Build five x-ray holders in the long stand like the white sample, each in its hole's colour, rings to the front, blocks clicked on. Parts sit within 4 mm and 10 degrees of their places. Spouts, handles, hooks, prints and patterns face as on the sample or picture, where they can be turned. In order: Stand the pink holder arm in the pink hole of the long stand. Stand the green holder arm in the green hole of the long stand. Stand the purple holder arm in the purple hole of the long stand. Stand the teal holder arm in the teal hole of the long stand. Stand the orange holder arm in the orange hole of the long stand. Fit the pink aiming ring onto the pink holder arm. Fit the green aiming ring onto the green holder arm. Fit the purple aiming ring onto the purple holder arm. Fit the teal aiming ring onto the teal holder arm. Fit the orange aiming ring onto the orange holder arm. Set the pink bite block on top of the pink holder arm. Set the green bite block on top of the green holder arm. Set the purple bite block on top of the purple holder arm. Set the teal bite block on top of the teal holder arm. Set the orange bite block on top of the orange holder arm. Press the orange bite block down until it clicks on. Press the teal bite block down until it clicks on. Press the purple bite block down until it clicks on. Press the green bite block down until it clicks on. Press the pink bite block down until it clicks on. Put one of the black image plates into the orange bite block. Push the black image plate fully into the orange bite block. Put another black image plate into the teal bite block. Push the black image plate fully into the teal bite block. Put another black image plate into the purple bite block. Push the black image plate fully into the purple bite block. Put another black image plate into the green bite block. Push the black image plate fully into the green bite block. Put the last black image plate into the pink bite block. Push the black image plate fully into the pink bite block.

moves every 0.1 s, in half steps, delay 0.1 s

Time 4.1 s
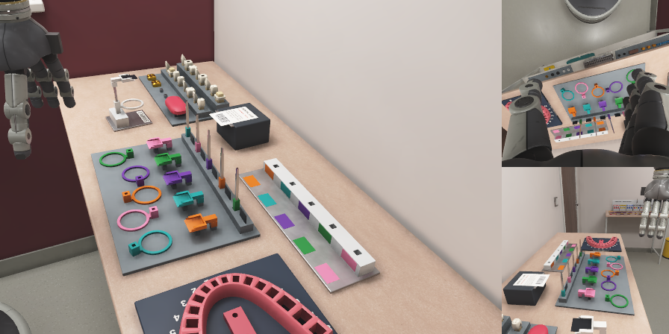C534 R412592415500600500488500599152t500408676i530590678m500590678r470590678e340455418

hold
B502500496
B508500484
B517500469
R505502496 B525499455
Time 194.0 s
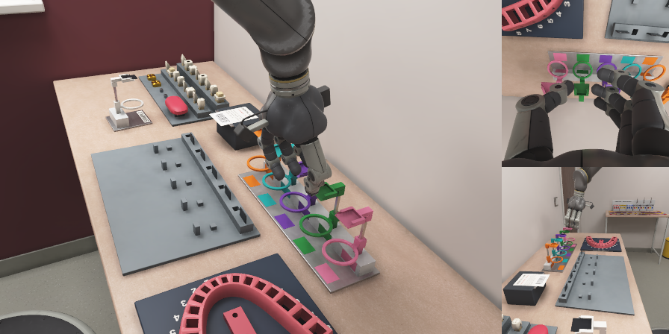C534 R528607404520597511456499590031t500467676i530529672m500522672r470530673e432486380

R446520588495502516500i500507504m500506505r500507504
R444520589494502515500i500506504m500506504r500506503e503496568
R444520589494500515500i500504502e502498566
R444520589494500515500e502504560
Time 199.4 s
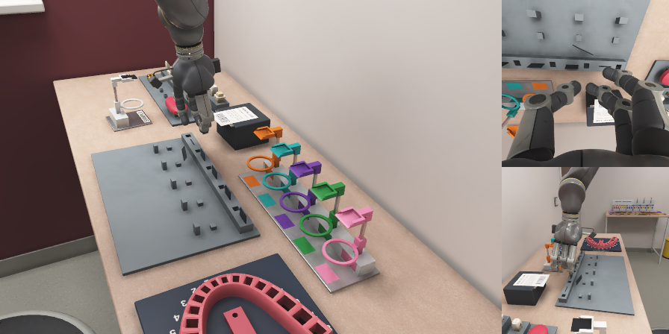C534 R477624479513599511457495590011t500479675i530538678m500513676r470538678e424480428

R517488462515500466500m500505501
R515488464517498465500m500502501
R517490462517498465500
R517490462515500466500e469496545
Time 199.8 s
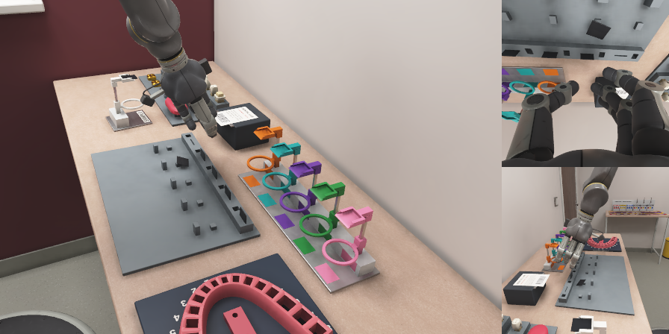C534 R481621470537590523455495589021t500476675i530538678m500520678r470538678e415473430

R520488463515500466500e483506538
R521488462515500464500e498516531
R520490463515500464500e515524521
R520492463514500465500e529532509
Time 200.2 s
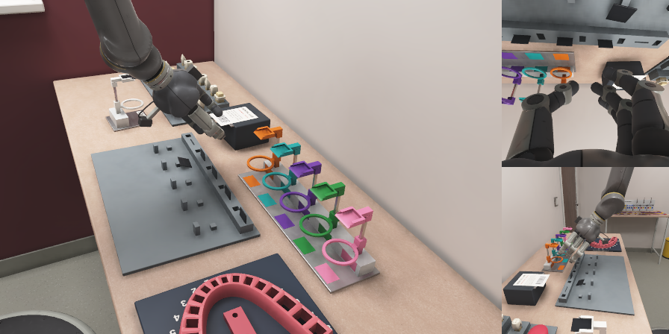C534 R485618462558575533455495589021t500476675i530538678m500520678r470538678e412473437

R521492462514498465500e540540500
R520492463517498465500
R520494463517500465500
R521496465515500466500
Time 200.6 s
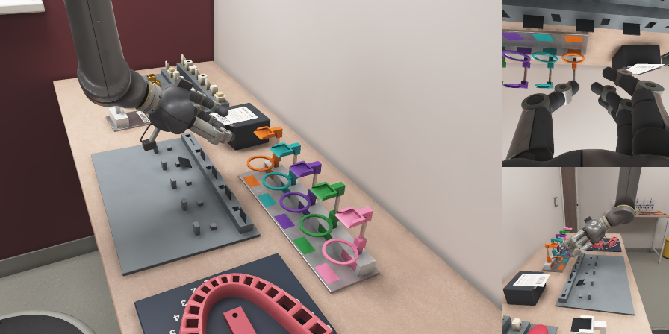C534 R490616454574553541453497588021t500476675i530538678m500520678r470538678e419481437

R527502480513500473500
R531506495508498481500
R527508503506498488500
R516504501502500493500
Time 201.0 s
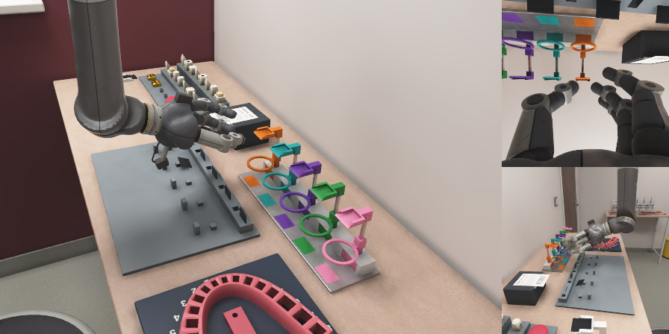C534 R496615451581537545452498588021t500476675i530538678m500520678r470538678e430492433

R506502501
hold
R500500500
hold
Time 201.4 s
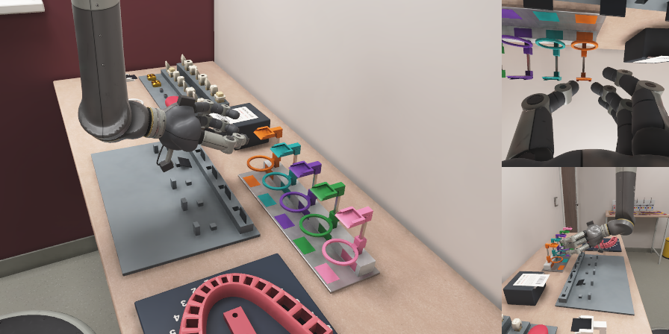C534 R498616451582535545452498588021t500476675i530538678m500520678r470538678e432494433

R499496498
R488472494
R477446489
R481436492
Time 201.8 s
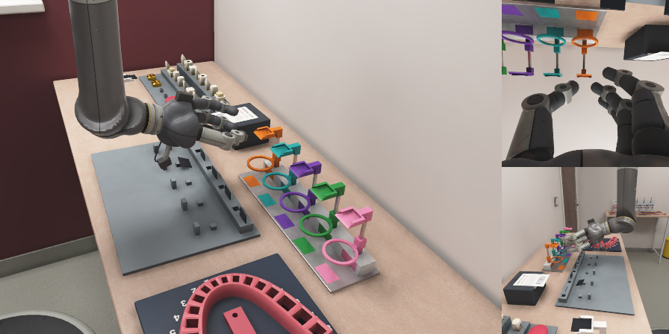C534 R496612450582535545453498588021t500476675i530538678m500520678r470538678e430492432

R492440496
R500458500502500499500
R501476502
R502490499
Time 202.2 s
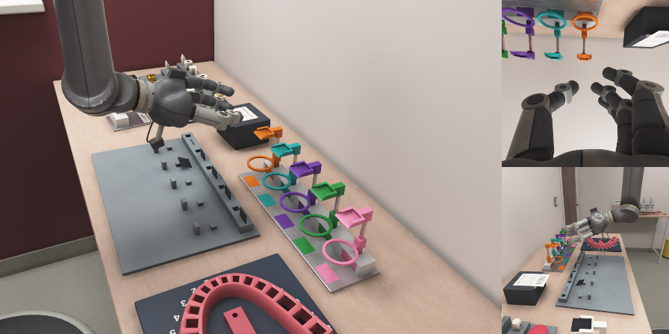C534 R494601449582534545452498588021t500476675i530538678m500520678r470538678e423480430

hold
hold
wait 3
R503500500500502503500
R504502502
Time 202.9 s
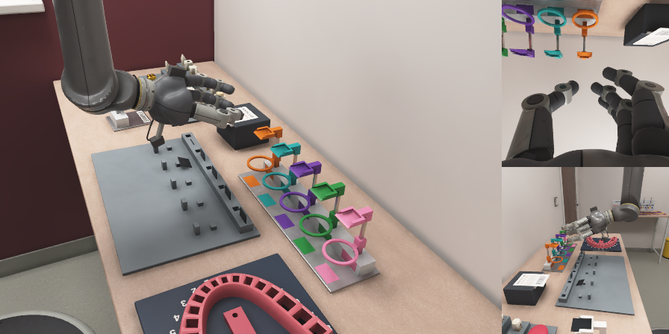C534 R494600449582534545452498588021t500476675i530538678m500520678r470538678e422479429

R505502504501504504500
R507504502502506506500
R508504504503506508500
R509506506504506509500
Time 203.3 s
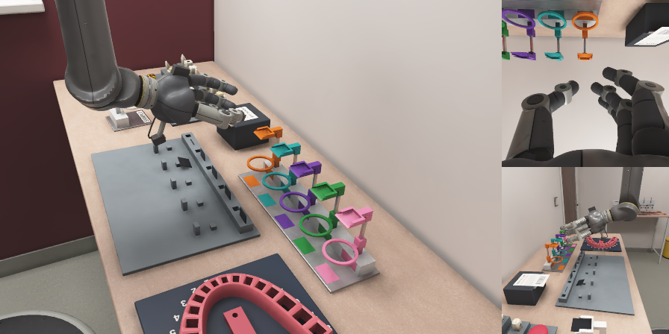C534 R495601449582536543455496589021t500476675i530538678m500520678r470538678e421479430

R510508507503508510500
R510508507504510512500
R510508510504510515500
R508508511504512515500
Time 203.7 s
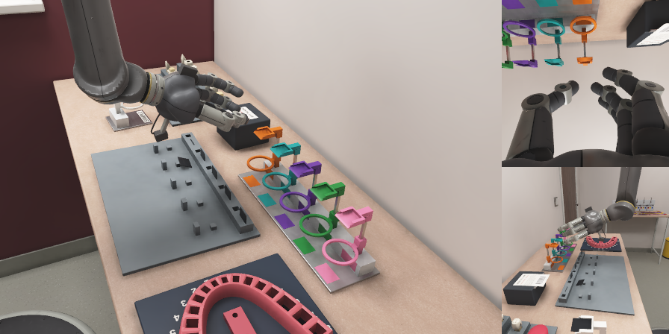C534 R498603451582542539461490592021t500476675i530538678m500520678r470538678e420477431

R508510514505512516500
R506510515506512518500
R505510516504514519500
R503508520505514521500
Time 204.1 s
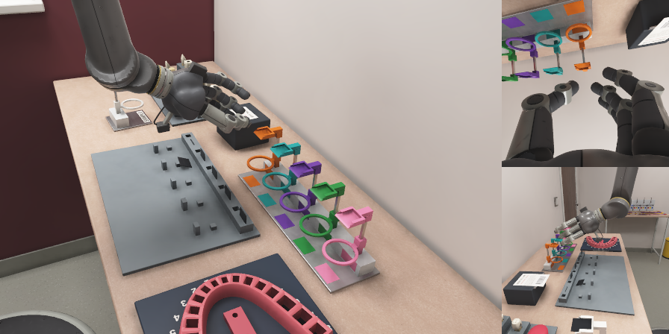C534 R500605454579551534471482594021t500476675i530538678m500520678r470538678e417475432

R498510524505514521500
R493510525507514522500
R489508528505514524500e477488512
R487508530503512525500e477488512
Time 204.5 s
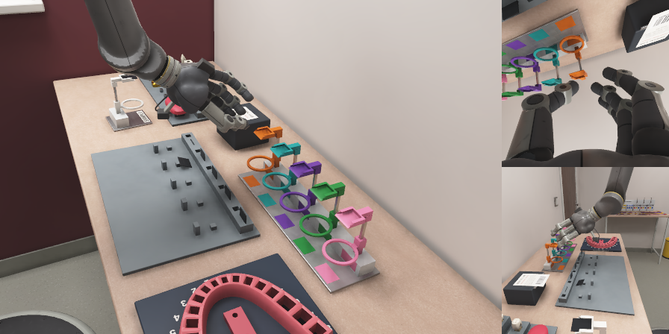C534 R499608459574561528485475596021t500476675i530538678m500520678r470538678e413473434

R484508532502510526500
R481508532501508524500
R475508531499504526500
R473506530496502525500
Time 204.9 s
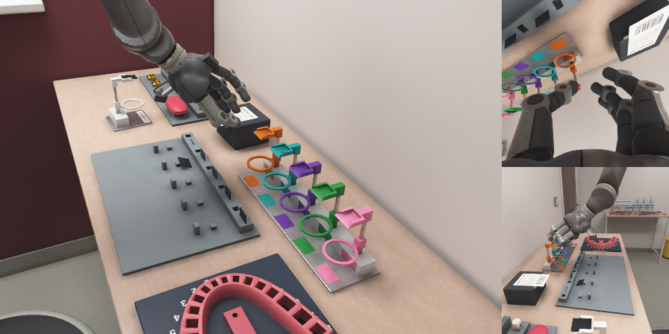C534 R495610465563574523498471596021t500476675i530538678m500520678r470538678e409470436

R475504526493500525500
R472504526492496526500
R471502521489492526500
R472500516488490524500
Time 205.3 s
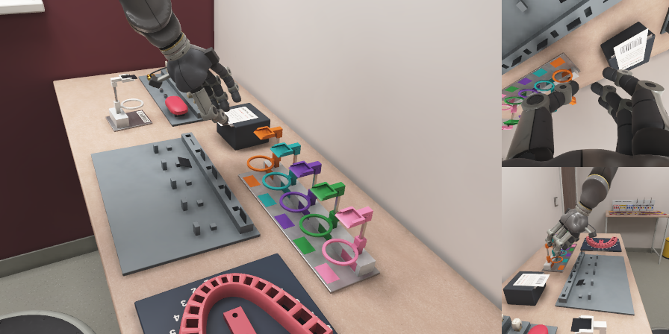C534 R489611472548585520503476597021t500476675i530538678m500520678r470538678e407469436

R472498513489488523500
R473494510489486523500e504498492
R473492507488486521500e502500499
R473490507488486521500
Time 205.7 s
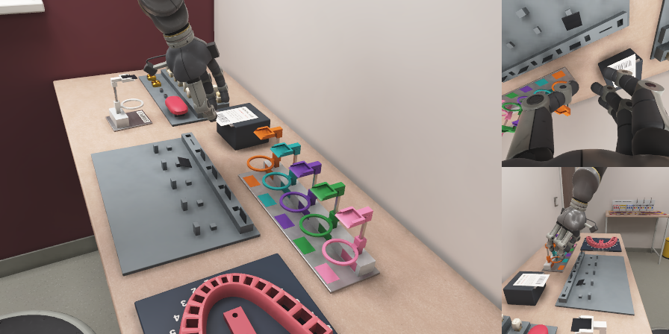C534 R482611474531594515497485599021t500476675i530538678m500520678r470538678e407468435

R474488502488486521500
R476486498489486518500
R478484497489486518500
R478484497490486517500
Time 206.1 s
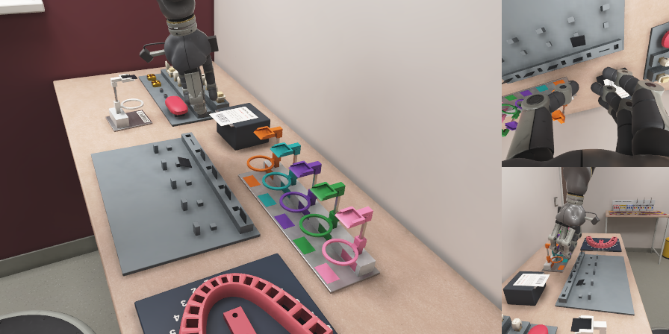C534 R476609475515598509488493599021t500476675i530538678m500520678r470538678e407468434

R481484494492488516500
R481482492492488516500
R481482492492490516500
R484484492494490515500
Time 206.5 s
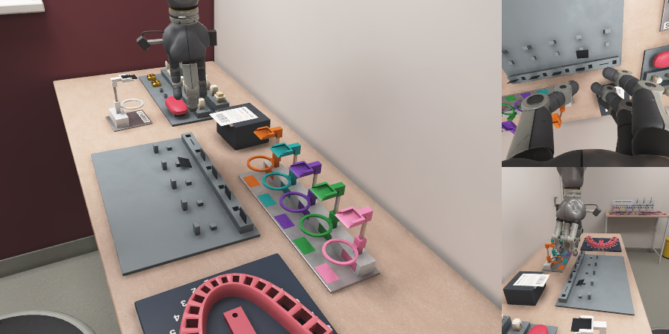C534 R471605474503600503478498598021t500476675i530538678m500520678r470538678e408468433

R487486492495490514500
R488488491496492511500
R488488494496494508500
R489490496496494508500
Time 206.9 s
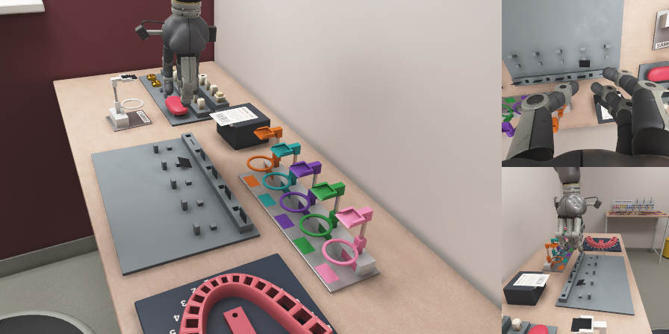C534 R468601472493600499472499596021t500476675i530538678m500520678r470538678e409468432

R494492495498496507500
R496494495499498506500
R498494497498498504500
hold
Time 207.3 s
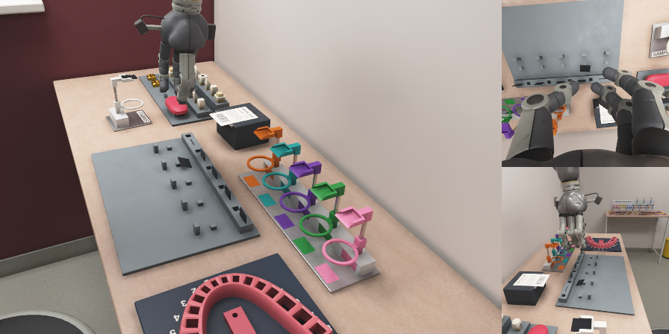C534 R466600471488599497469500595021t500476675i530538678m500520678r470538678e410468431

hold
hold
hold
R500524500
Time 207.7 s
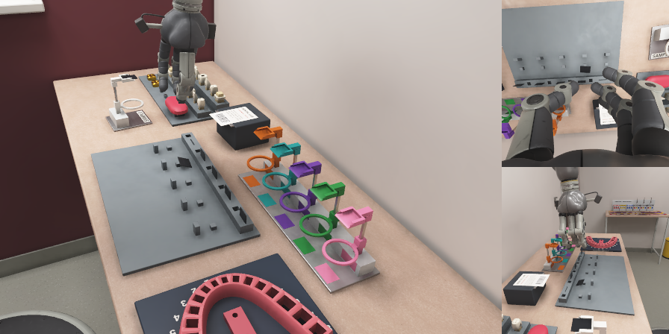C534 R466599471487599496468500595021t500476675i530538678m500520678r470538678e410469432

R500552500
R500574500
R500582500
R499586498502500499500e531544522
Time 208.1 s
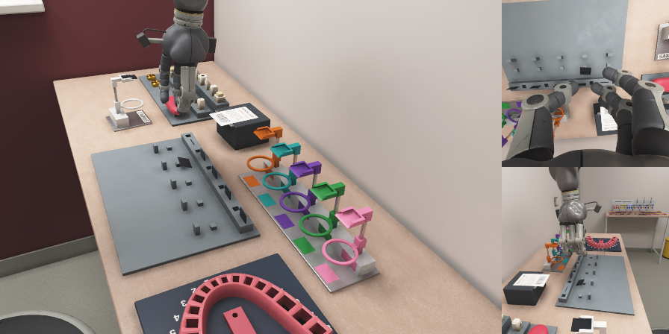C534 R466609471487599495468500595021t500476675i530538678m500520678r470538678e414473434

R499582498e528544521
R499568498
R500550500
R500530500
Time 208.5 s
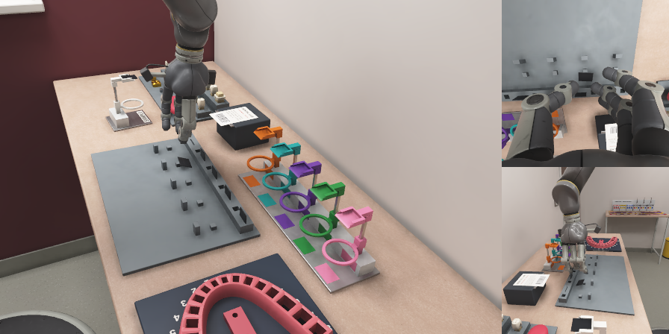C534 R466625470487599496468500595021t500476675i530538678m500520678r470538678e421483438

R500516500
R500506500
hold
hold
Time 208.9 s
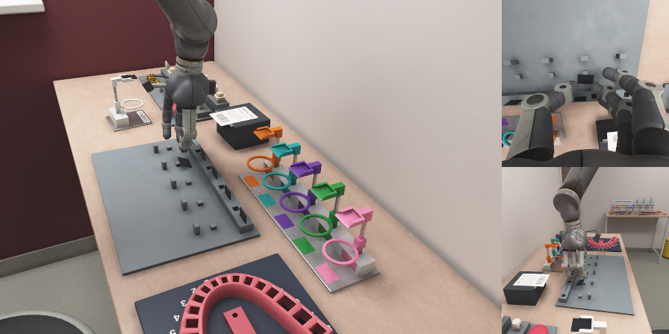C534 R466632470487599496468500595021t500476675i530538678m500520678r470538678e422486439

Rt500493500i500488500m500508500r500488500
Ri500482499r500483499
Ri500477494r500477494
Ri500477492r500477492
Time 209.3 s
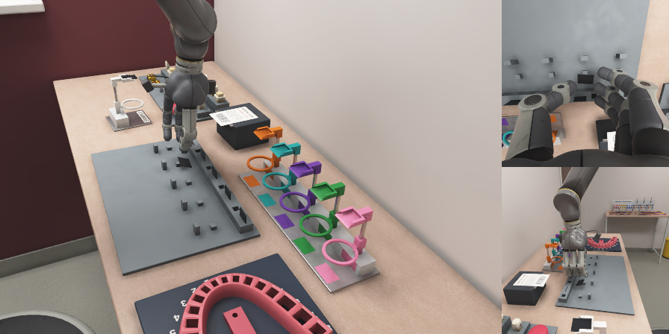C534 R466631470488599496468500595032t500471676i530526678m500527678r470527678e422486439

Ri500478491r500478491
Ri500479489r500479489
Ri500480488r500480488
Ri500481487r500481487
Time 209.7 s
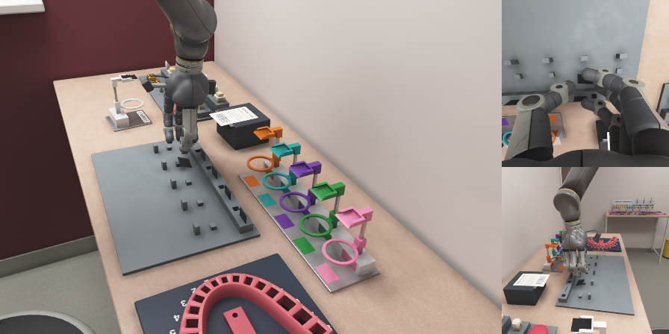C534 R466631470488599496468500595036t500469675i530500666m500528678r470500666e422486439

Ri500485487r500484487
Ri500489489r500489488
Ri500494491r500493490
Ri500496492r500496492
